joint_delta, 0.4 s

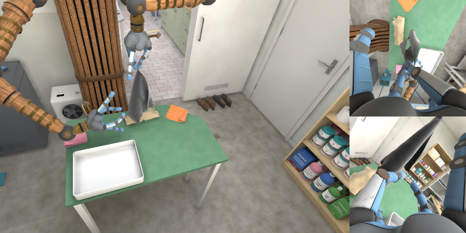R joints 36 66 -129 79 17 60 126, 555 70 1072, -21 97 9, 98 21 0, 28, tips 0 -24 179, 144 0 160, 0 24 179, -146 0 158. L joints 58 99 -85 136 100 -87 -46, 482 198 1310, 1 0 -100, 57 82 1, 0, tips 0 -1 179, 116 0 177, -5 -12 184, -115 0 177. Torso joints 555. Base. Camera 1378 15 1860, -64 30 -70, 34 94 9

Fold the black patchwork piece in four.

R473494518493507481504501t500500500i503500497m500500500r500500500 L503496507507503494377500t500484491i500500500m505533479r500500500
